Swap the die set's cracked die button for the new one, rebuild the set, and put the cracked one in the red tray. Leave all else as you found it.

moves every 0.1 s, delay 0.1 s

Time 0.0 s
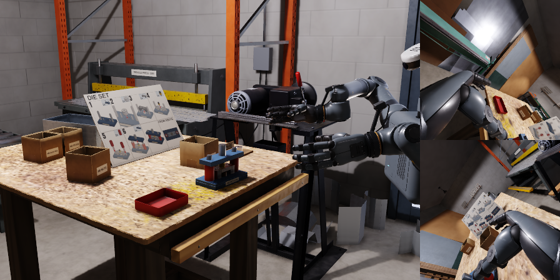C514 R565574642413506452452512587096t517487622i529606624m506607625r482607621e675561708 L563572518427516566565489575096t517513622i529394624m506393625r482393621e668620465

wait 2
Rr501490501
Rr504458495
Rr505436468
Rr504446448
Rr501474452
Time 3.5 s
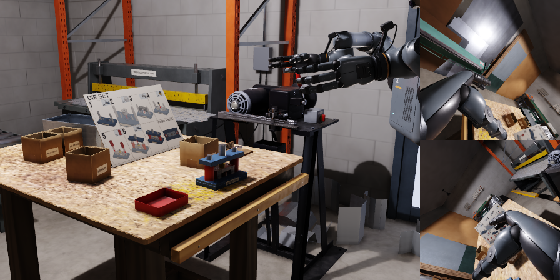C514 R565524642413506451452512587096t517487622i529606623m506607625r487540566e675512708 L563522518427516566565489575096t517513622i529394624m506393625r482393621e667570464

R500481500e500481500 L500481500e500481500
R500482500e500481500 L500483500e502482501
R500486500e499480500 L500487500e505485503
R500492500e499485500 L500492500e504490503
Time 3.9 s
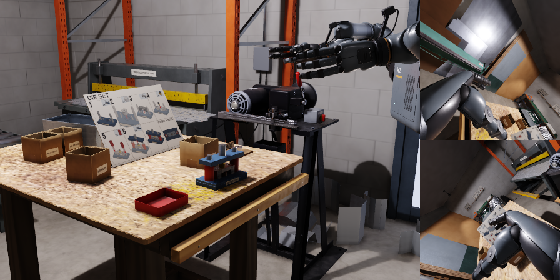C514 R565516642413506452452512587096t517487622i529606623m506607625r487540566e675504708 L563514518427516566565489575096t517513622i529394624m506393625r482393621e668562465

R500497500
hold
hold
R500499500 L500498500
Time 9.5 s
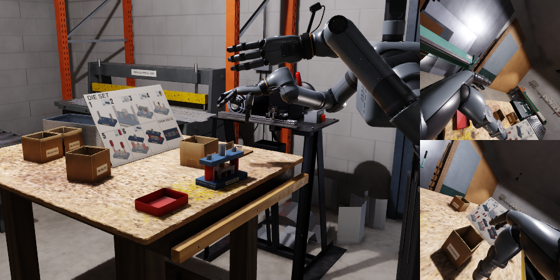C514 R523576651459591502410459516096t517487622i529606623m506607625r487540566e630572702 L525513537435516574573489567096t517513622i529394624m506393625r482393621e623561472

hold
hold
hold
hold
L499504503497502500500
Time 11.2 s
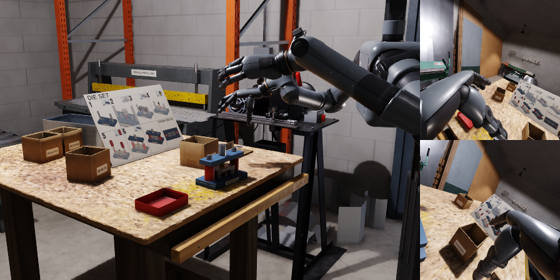C514 R524577650461592501409461516096t517487622i529606623m506607625r487540566e630572702 L522534556469557576595518524096t517513622i529394623m506393625r482393621e618549468

L497517517486511501500
L496517517486511501500
L496516517487511500500
L497516517487511500500
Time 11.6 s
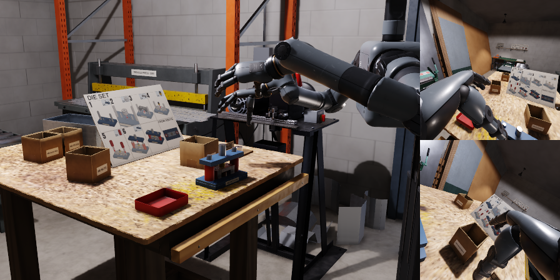C514 R524577650461592501409461516096t517487622i529606623m506607625r487540566e630572702 L521543563481572567597522503096t517513622i529394623m506393625r482393621e610539467

L497517517487511501500
L497517518487511501500
L497516518487511501500
L497516517487511501500
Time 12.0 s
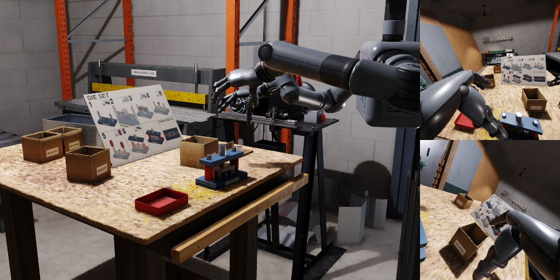C514 R524577650461592501409461516096t517487622i529606623m506607625r487540566e630572702 L520551570490584553596522482096t517513622i529394623m506393625r482393621e600526469

L496517516487511501500
L497517517487511501500
L497518518487511501500
L497518518487511501500
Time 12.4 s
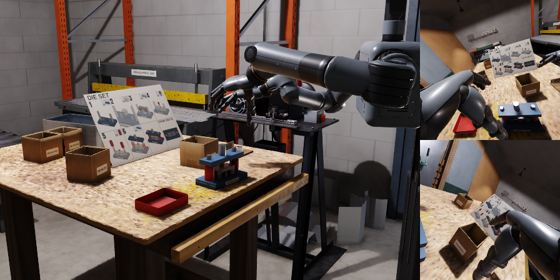C514 R523577650461592501409461516096t517487622i529606623m506607625r487540566e630572702 L519559577497593536591518462096t517513622i529394623m506393625r482393621e587530474

L498517518487511501500
L498517519487511501500
L498517518486511501500
L498517517487511501500
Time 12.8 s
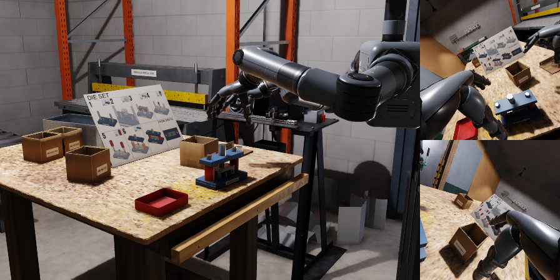C514 R524577650461592501409461516096t517487622i529606623m506607625r487540566e630572702 L518567584500599516582509444096t517513622i529394623m506393625r482393621e575537483

L498516517488510501500
L499513514490508501500
L500509509493506501500
L500505504496503500500
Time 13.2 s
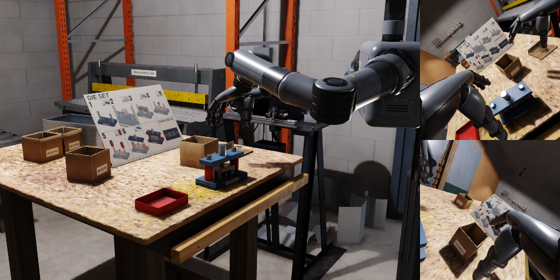C514 R523577650461592501409461516096t517487622i529606623m506607625r487540566e630572702 L517573590500600501574500433096t517513622i529394623m506393625r482393621e567539491

L500501501499501500500
hold
hold
hold
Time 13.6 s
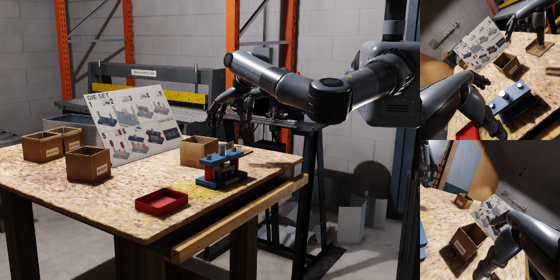C514 R524577650461592501409461516096t517487622i529606623m506607625r487540566e630572702 L517573590500600500574500432096t517513622i529394623m506393625r482393621e566539491

hold
Rt500505502i499495501m500494500 L498508506t500496501i500504501m500505500r500505500
Rt500511502i499489501m500489500 L495517512
Rt500511502i499489501m500488500 L492525518501501500500i500504501m500505500r500505500
Rt500510500i499488500m500488500 L490530521t500495501i500505500m500505500r500505500
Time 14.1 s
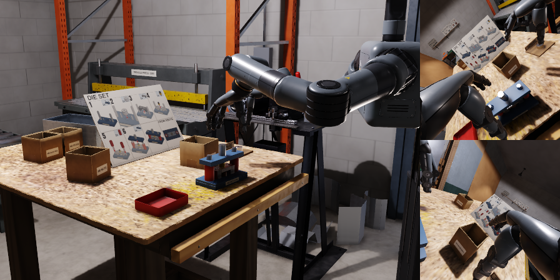C514 R524577650461592501409461516088t517494624i528598625m506599625r487540566e630572702 L515578593500600500574500432095t517509623i529398625m506397625r482398621e564543495

Rt500509500i500495500m500495500 L491532521501501500500t500493502i500503501m500501500
Rt500503500i500495500m500495500 L492531518t500487502i500506501m500502500
Rt500502500i500499500m500499500 L495527511t500498500i500501500
Rt500506500i500496500m500496500 L498522505t500494500i500504500m500503500
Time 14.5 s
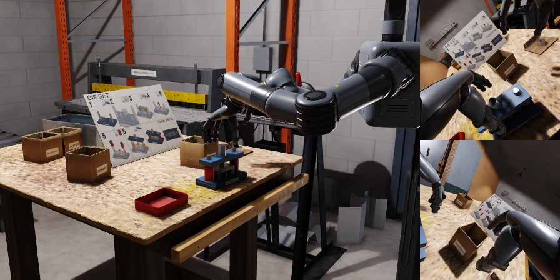C514 R523577650461592501409461516071t517503624i527590625m506591625r487540566e630572702 L511592602501600501573500431082t517500625i528403626m506400625r483402621e562549502

Rt500501500i500498500m500498500 L500513501t500491501i500506501m500505501
Rt500503500i500498500m500497500 Lt500504499i500499499m500501500
Rt500499500i500501500m500499500 Li500497499
L500500500500501500500
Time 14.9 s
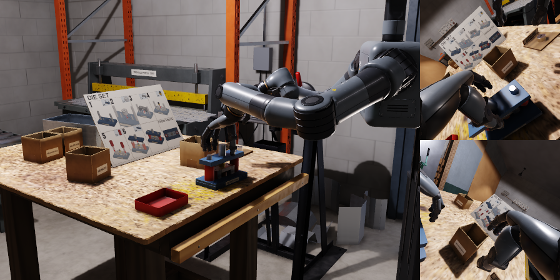C514 R523577650461592501409461516066t517506624i527587625m506588625r487540566e630572702 L511597603500600501573501431076t517497625i528406625m506403625r483402621e562551503

L500500500
hold
Lt500497500i500504500m500503500r500503500
L500505499t500491500i499509500m500508500r501508500
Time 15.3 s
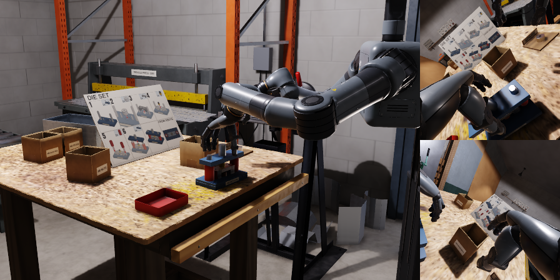C514 R523577650461592501409461516066t517505624i527588625m506588625r487540566e630572702 L511597603500600501572500431084t517504624i528403625m506402625r483402621e562551502

L500510499t500488500i499513500m500512500r501512500
L500512499t500488500i499513500m500512500r501512500
L499510499500501500500t500488500i499512500m500512500r501512500
L499508499t500489500i499512500m500512500r501512500
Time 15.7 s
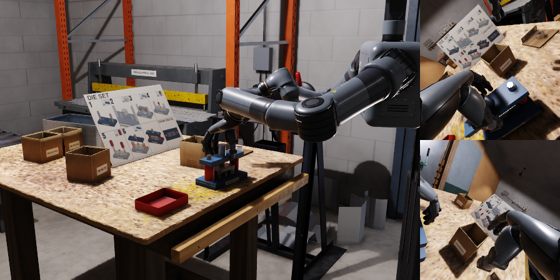C514 R523577650461592501409461516066t517505624i527588625m506588625r487540566e630572702 L511601602500600501572500430056t517490624i527419625m506416625r484416621e563552502

L500505500t500490500i499512500m500512500r501512500
Lt500503500i500499500m500512500r501512500
Lt501490499i500505499m500501499r500501500
L501503499t502475496i499511498m500503498r500503499
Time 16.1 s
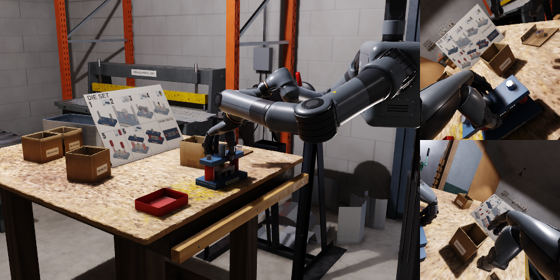C514 R523577650461592501409461516066t517505624i527588625m506588625r487540566e630572702 L511602603500600501571501430051t517491624i526422625m506424625r485425622e563553503

Lt503463492i499517496m500505497r500503499
Lt503466493m500507498
L501501500t503465492i498520496m500510498
L500498500m500511498
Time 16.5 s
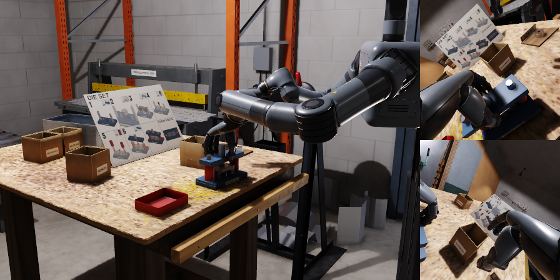C514 R524577650461592501409461516066t517505624i527588625m506588625r487540566e630572702 L511602602500600501571501430048t517487624i526422624m506422624r485423621e563553503

L500494500
L501488499e500499499
L501482500
L501476500
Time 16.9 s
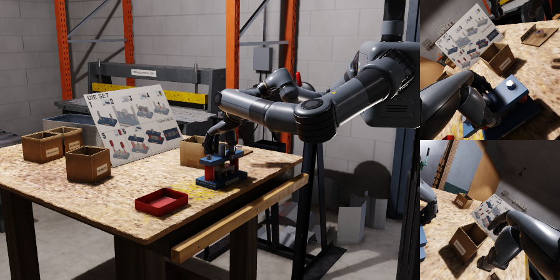C514 R523578650461592501409461516066t517505624i527588625m506588625r487540566e630572702 L511600602501600501571500430048t517487624i526422625m506423625r485423622e563552502

L501474500
L501474500
L501477500
L501484500
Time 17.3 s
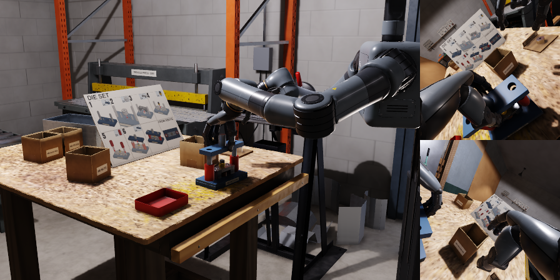C514 R523577650461592501409461516066t517505624i527588625m506588625r487540566e630572702 L511591602501600501571500430048t517487624i526423625m506423625r485423622e561549502

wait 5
L502495500
hold
hold
L495495493500497501500
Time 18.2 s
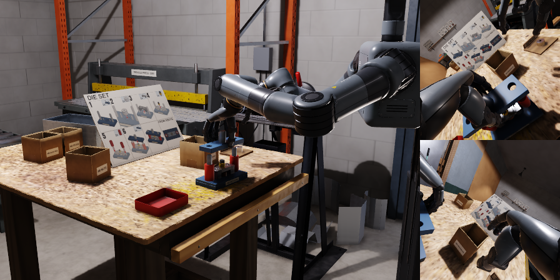C514 R523577650461592501409461516066t517505624i527588625m506588625r487540566e630572702 L511590602501600501571500430048t517487624i526423625m506423625r485423622e561548502

R501500498499501500500 L487495484500493501500
R499499490499503498500 L480495475500490500500
R496499480499506496500 L475496469500488500500
R492501469498510493500 L471496465499487500500
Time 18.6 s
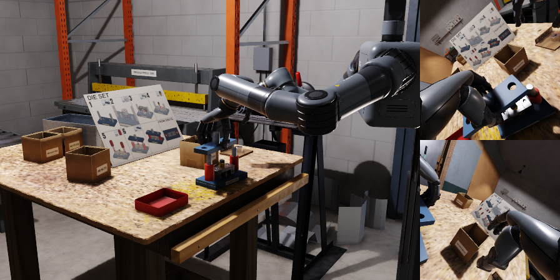C514 R522577646464593501409464521066t517505624i527588625m506588625r487540566e624574699 L502590593500600501580501441048t517487624i526423625m506423625r485423622e563546498

R490503461498512492500 L469496463499486500500
R489505456498513491500e451504459 L468496463500485500500
R490507455497513490500e454500455 L469496463500485500500e504499495
R490509456497513491500e461499452 L470495463499486501500e502499497
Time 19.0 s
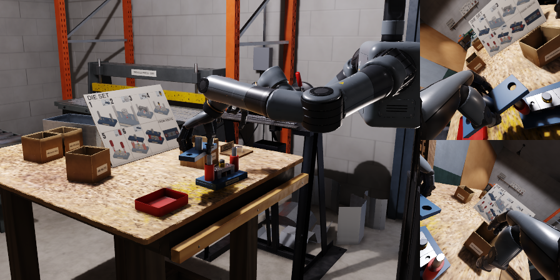C514 R517580627478598503411479540066t517505624i527588625m506588625r487540566e603576681 L488590576501600501592500460048t517487624i526423625m506423625r485423622e565545495

R490513456497513491500e467498450 L470495464499486501500e500496499
R490516457497513491500e472495451 L469494464500485501500
R490519458497513491500e473487459 L470495465500485500500
R491521463497512492500e475481470 L472495467499486500500
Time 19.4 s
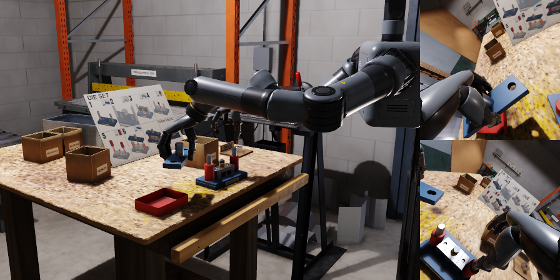C514 R513588608493600502419493558066t517505624i527588625m506588625r487540566e590573660 L473591560501600501598499482048t517487624i526423625m506423625r485423622e564544496

R493522470498509494500e481481478 L475495470499488501500
R497522483498505497500e489487489 L481494477499491501500
R500523493499503499500e495493499 L488493485499493501500
R502523499e497495505 L495493494
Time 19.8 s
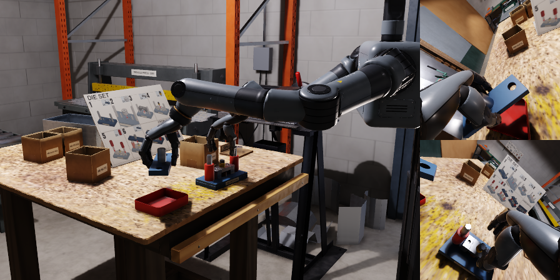C514 R510599598500600501425500566066t517505624i527588625m506588625r487540566e584567654 L463591549501600500600500497048t517487624i526423625m506423625r485423622e562543498

R503519501499500500500e498495507 L500494499
R502511501e498495506
Re498495505
R502499500
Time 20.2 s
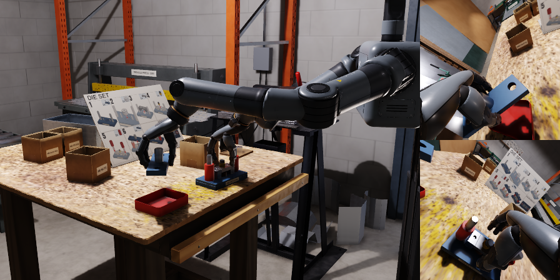C514 R510605599500600500425500566066t517505624i527588625m506588625r487540566e583565656 L463590549500600500600500497048t517487624i526423625m506423625r485423622e562543498

hold
hold
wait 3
R503498501 L503494501
hold
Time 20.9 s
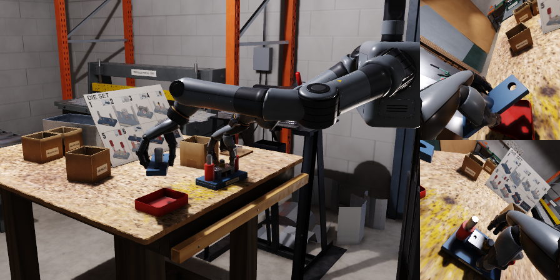C514 R511605598500600500425500566066t517505624i527588625m506588625r487540566e583565657 L463590549500600500600500497048t517487624i526423625m506423625r485423622e562543498

R503498501
L502494500
hold
R502499500t500501500i500498500m500498500
R501504501t500506500i499492500m500492500e498496504
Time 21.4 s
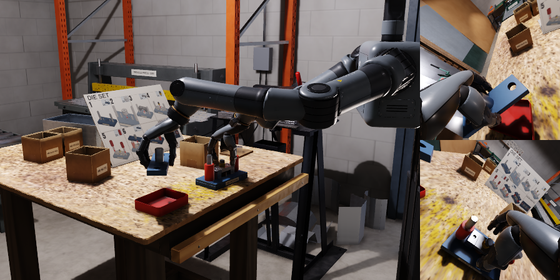C514 R511604599500600500425500566066t517505624i527588625m506588625r487540566e583565657 L463590548500600500600500497048t517487624i526423625m506423625r485423622e562543498

R499510502499500500500t500511500i499488500m500488500e497492507 L502494501
R499512503498500500500t500511500i499488500m500488500e499496505
R500511502t500510500i499488500m500488500
R501508502t500509500i499488500m500488500
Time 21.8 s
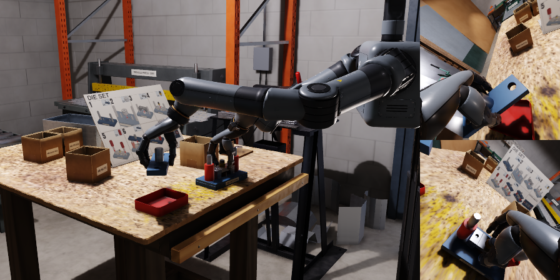C514 R510610599501600498425502566041t517516624i526575625m506574625r487540566e582563658 L463590549500600500600500497048t517487624i526423625m506423625r485423622e562543498

R502504500t500509500i499495500m500495500
Rt500503500m500499500
R503501499t501508498i500495499m500495498r500500499
Rt502520494i499488496m500488495r500500497
